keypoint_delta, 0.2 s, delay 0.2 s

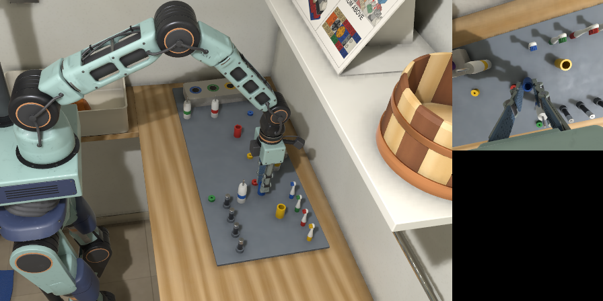R 179 1073 994, 1 100 0, 23 0 -97, 24. Base. Camera 1132, 4 69 72, 100 -6 0

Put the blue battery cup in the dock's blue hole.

R500492501501500493498500506 B500500500
